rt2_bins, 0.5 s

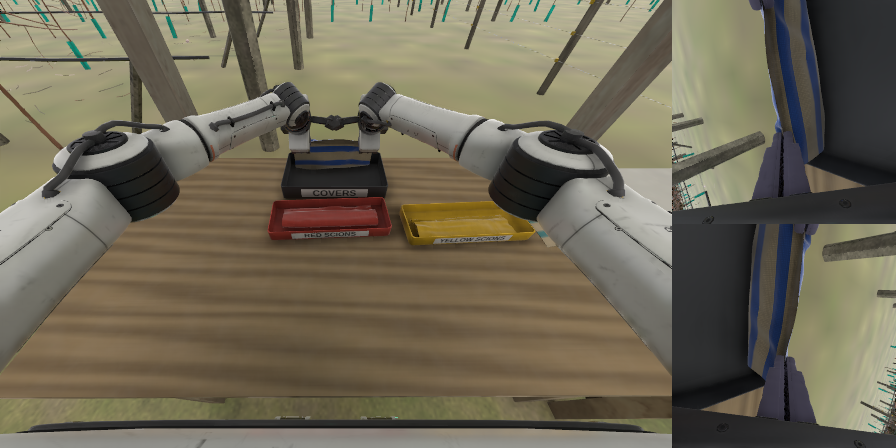R 806 -82 119, 73 0 -68, 68 0 73, 2. L 806 91 119, 73 0 -69, -69 0 -73, 2. Base. Head 0 49. Camera 148 0 474, 66 0 -75, 0 -100 0

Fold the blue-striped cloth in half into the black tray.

0 101 128 112 128 156 127 255 101 128 111 128 156 128 255 128 128 128 128 128
